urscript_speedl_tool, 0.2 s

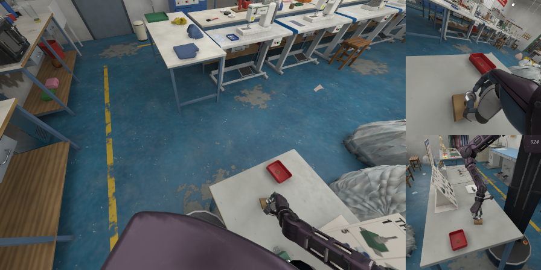R 321 738 116, -18 97 13, 58 0 81, 11, tips 15 22 90, 15 55 91, 5 36 59, -9 33 53, -18 33 48. Base. Camera 780, 0 82 57, 100 0 0

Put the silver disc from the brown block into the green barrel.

speedl(in_tool([0.173, 0.004, -0.083, 0.11, 0.05, -0.34]), a=5)
rq_move(255)
set_thumb([0.000, 0.000, 0.000])
set_index([0.000, -0.007, -0.002])
set_middle([0.000, 0.000, -0.008])
set_ring([0.000, 0.000, -0.007])
set_little([-0.001, 0.000, -0.006])
set_base([0.000, 0.000, 0.00])
